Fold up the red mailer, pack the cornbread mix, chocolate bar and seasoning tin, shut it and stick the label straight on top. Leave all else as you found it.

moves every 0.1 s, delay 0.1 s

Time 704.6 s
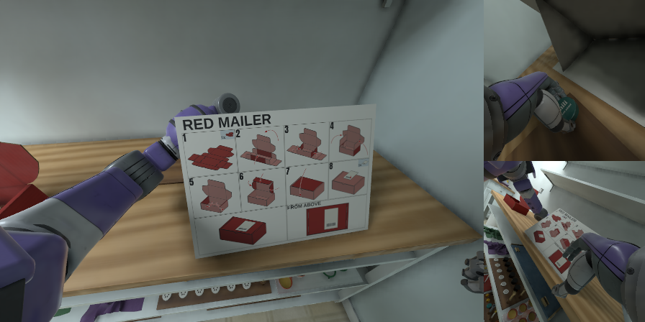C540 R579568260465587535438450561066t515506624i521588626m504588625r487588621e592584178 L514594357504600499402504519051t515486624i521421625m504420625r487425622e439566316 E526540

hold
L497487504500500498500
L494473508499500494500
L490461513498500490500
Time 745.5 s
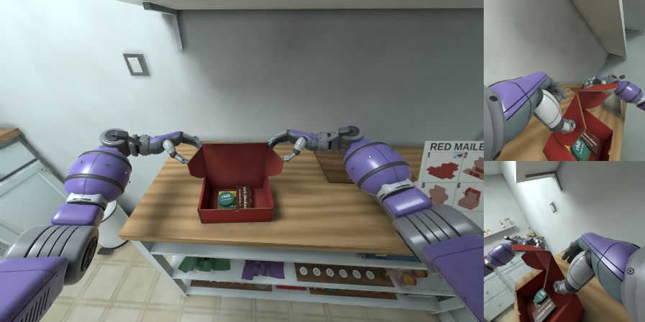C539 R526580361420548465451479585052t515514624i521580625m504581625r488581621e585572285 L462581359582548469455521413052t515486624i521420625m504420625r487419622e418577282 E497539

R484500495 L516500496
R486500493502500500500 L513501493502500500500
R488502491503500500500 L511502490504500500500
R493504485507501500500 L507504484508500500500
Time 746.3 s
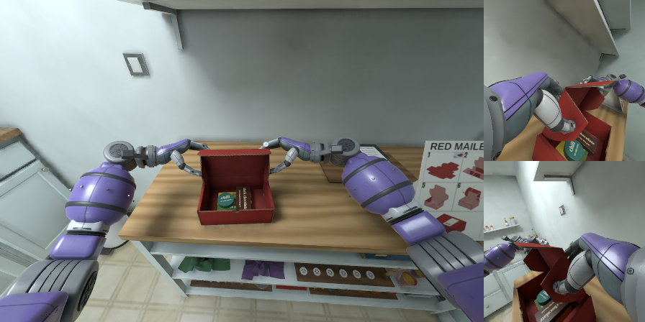C539 R518583351419553475451464580052t515513624i521580625m504581625r488581621e589579276 L470583349582554479455536418052t515487624i521419625m504420625r487419622e418588272 E497539

R500515481516500501500 L501515482516501500500i499502500
R500518483517499500500 L501517484517500500500
R501519485517499500500 L500519485517500500500
R503519487516500501500t500501501 L498519487515500500500i500502500
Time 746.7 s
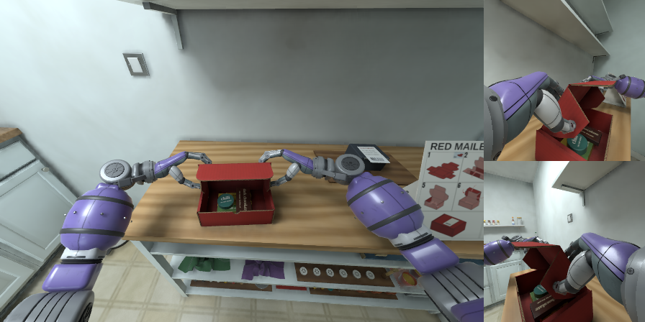C539 R518589343419558488451446568053t515513624i521581625m504581625r488581621e591586266 L470590342582557492455555430052t515487624i521419625m504420625r487419622e419596261 E497539

R506517489513500501500 L494516490513500500500
R509515491512500500500 L491514491512500501500t500500501
R512512494510500500500e501505489 L489511493510501501500i500502500
R509502501t500500499i500497500 L491501500i500503500
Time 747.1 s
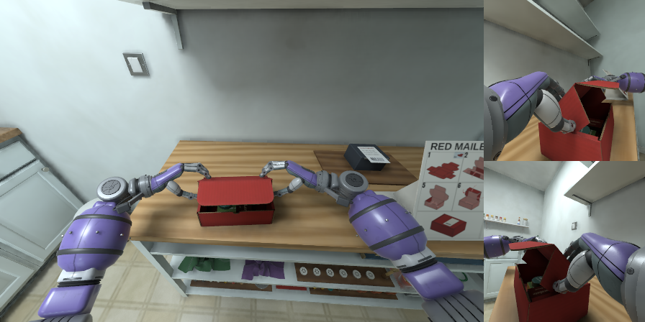C539 R521596339419558500452433557052t515514625i521582625m504581625r488581621e590592258 L467596338581558504454567441053t515487625i521418625m504420625r487419622e421600254 E497539

R506492508499499500500t500499499 L494492508499500500500t500500499i500504500
R507485513496499500500i500497500 L492485513495500500500t500500499
R511484514494500500500i500497500 L488484514494500500500
R516486513493500500500 L483486513493500499500
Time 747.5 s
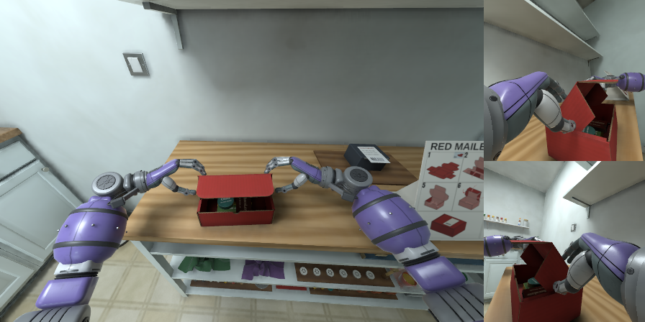C539 R525592343419558499452434557052t515513624i521580625m504581625r488581621e591590260 L463592341581558502454566441051t515487624i521421625m504420625r487419622e419599256 E497539

R520488513492500500500 L480488511493500499500i500499500
R514493508i500501500 L486493507495500500500i500498500
R506497504 L494497503
hold
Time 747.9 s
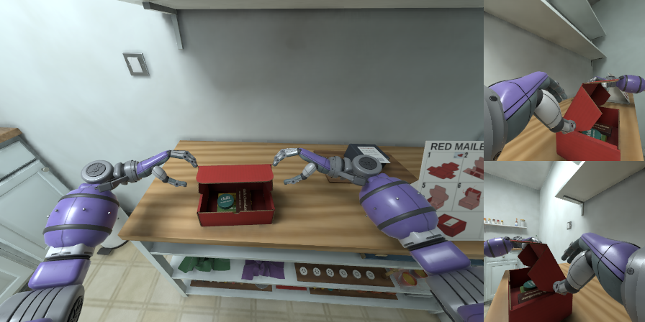C539 R531588347419558494452439562052t515513624i521579626m504581625r488581621e593585265 L457588345581558497454561435052t515487624i521421625m504420625r487419622e416593262 E497539

Ri500501500 L500500500
hold
hold
R499492498501501492500t500499500i500502500m500501500r500501500 L502502505505502503500t500499500i500501500m500501500r500501500
R498483497502501484500t500498500i500503500m500502500r500502500 L503505511511503506500t500498500i500502500m500502500r500502500
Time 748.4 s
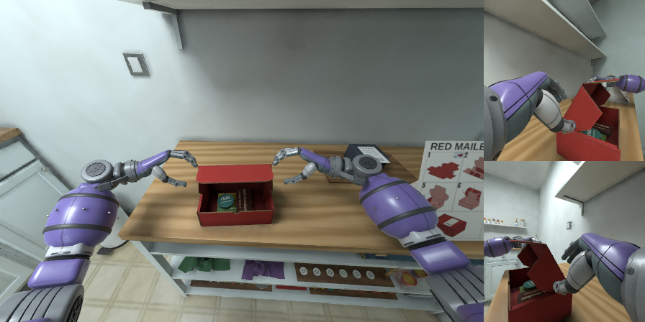C539 R531588347419559494451439562052t515513624i521580625m504581625r488581621e593585265 L457588345581558498454561436052t515487624i521420625m504420625r487419622e415593262 E497539

R498478497502501481500 L504505513513504508500t500495500i500503500
R497481498502501482500t500497500i500502500m500502500r500502500 L503506513513504508500t500498500i500502500m500502500r500502500
R497480498503501481500m500502500r500502500 L503506513513504508500t500496500i500502500r500502500
R497481497503501481500t500497500i500502500m500502500r500502500 L504507512513504507500t500492499i500505499m500504499r500502500
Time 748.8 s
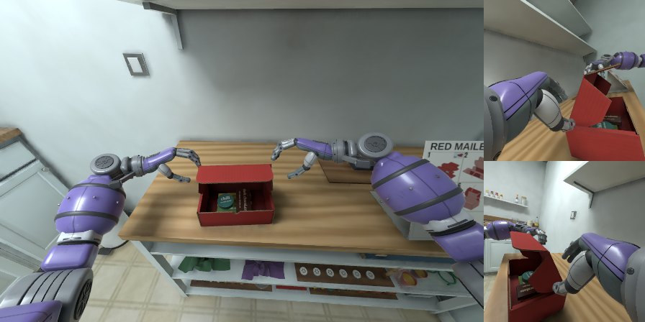C539 R531581346438578497437452562057t515511624i521583626m504583625r488583621e600576267 L458591351574567505444567451046t515484624i521423625m504422625r487421622e417590268 E497539

R498480497503501481500m500502500r500502500 L504506513513504507500t500499500i500501500m500501500r500502500
R497481497502500482500t500498500i500502500m500502500r500502500e505473514 L503506513513504508500t500494499i500504499m500503499r500502500
R497481497502500482500t500498500i500502500m500502500r500502500e501474516 L503506513513504508500t499503501i500499501m500501501
R496482497503501481500t500498500i500502500m500502500r500502500 L504506512513504508500t500501500i500501500m500502500r500502500
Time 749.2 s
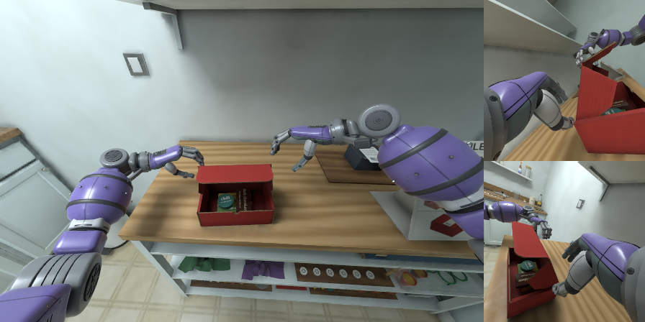C539 R530573345462593501427470561061t515508624i521585626m504585625r488586621e603565272 L459594357567572514434568468038t515479624i521426625m504425625r487423622e420587274 E497539

R494485497503501481500t500498500i500502500m500502500r500502500 L504507512512504508500t500498500i500501500
R491485497502501482500t500498500i500502500m500502500r500502500 L503507512513504508500t500501500i500501500r500502500
R486488496498504486500 L503506512513504507500t500496500i500502500m500501500
R480490495495508491500 L506506511513504508500t500500501i500501500m500502500r500502500
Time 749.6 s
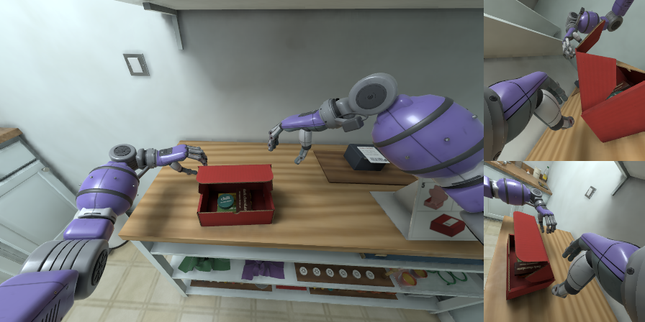C539 R528567344488599504422488562066t515506624i521587626m504587625r487588621e601557280 L461597362561576524425565485038t515479624i521427625m504426625r487425622e422583279 E497539

R472496495492512495500 L510508510510504509500t500496500i500502500m500501500
R464501494490514498500 L515510509508504510500t500501500i501500500
R459504493489515499500 L524513506504504511500i500500501
R460504493489515499500 L531514503500503512500i500499500
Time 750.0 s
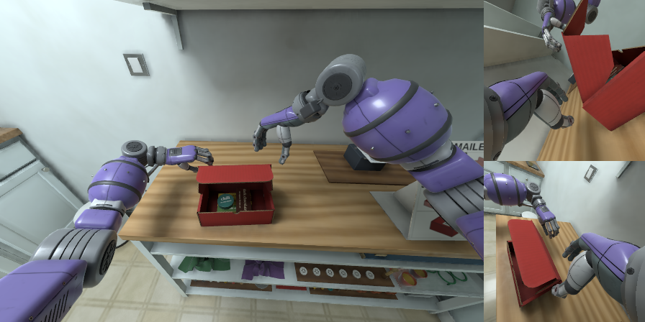C539 R516566341494600492434502575067t515506624i521588626m504588625r487588621e592553290 L466601367552579531417555499035t515477624i521428625m504427625r487427622e425580282 E497539

R460504493489515499500 L535514501499503513500
R462505493489515499500 L535514500499503513500
R465508494489514499500 L534514500498503513500
R472510495490511499500 L531513499498503512500
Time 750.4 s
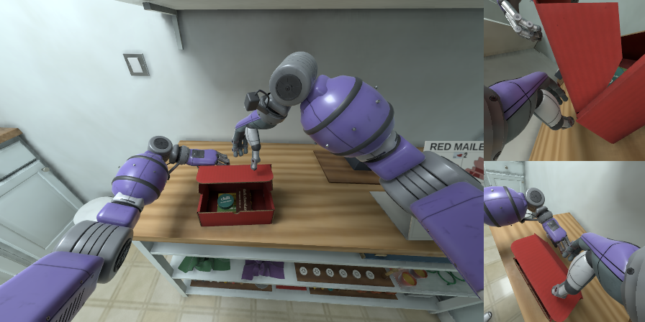C539 R499568338492597477453517586067t515506624i521588626m504588625r487588621e577553299 L480608367538588528408539502037t515479624i521427625m504427625r487427622e431580285 E497539

R484514497491506498500 L520509495499502507500
R493516498492501497500 L510506491500501503500
R498511499 L503503492
hold
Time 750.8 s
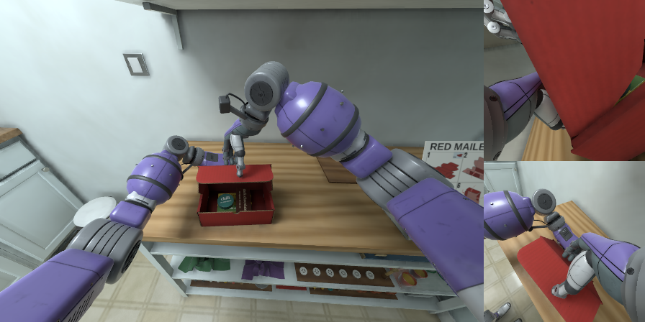C539 R493574336494594466459529587067t515506624i521588626m504588625r487588621e568553302 L487612364530592526405530504037t515479624i521427625m504427625r487427622e435581286 E497539

R501500501500500500500 L500500499
hold
Li500501500
hold
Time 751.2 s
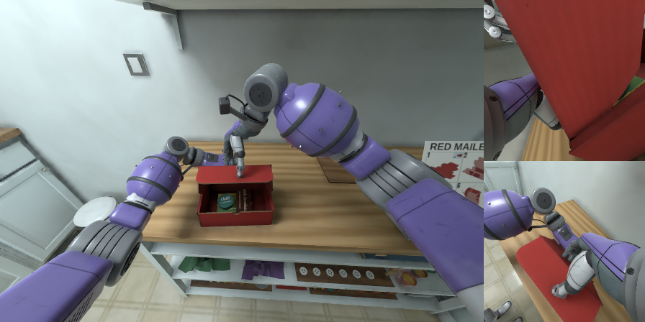C539 R493574336494594465459529587067t515506624i521588626m504588625r487588621e568554302 L487612364530592526405530504037t515479624i521427625m504427625r487427622e435582285 E497539

R500501499501500501500
R501506495506501503500
R502511491512501505500 Li501500500
R502513489514501506500
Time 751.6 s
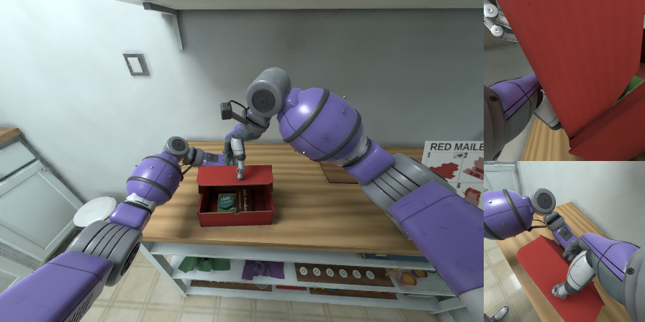C539 R493576335491595471459523588067t515506624i521588626m504588625r487588621e570555300 L487612364530592526405530504036t515479624i521428625m504427625r487427622e435582285 E497539

R502514489515501506500e523516485
R501515491515500506500
R501516494515500507500
R501516497514500507500
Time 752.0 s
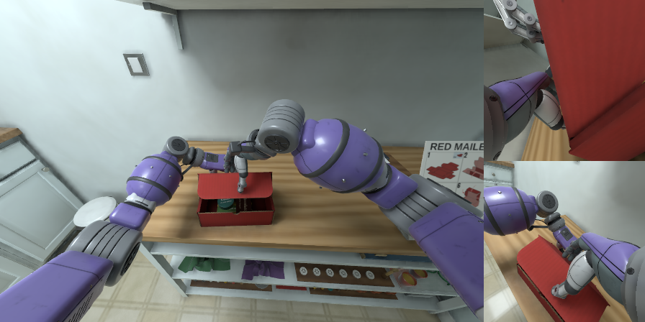C539 R494581332482598493459499591068t515505624i521588626m504588625r487588621e579562294 L487612364530592526405530504036t515479624i521428625m504427625r487427622e435582285 E497539

R501517500513499506500
R500517504509499504500t500501501
R500516507 Li500500501
R500514511499500500500
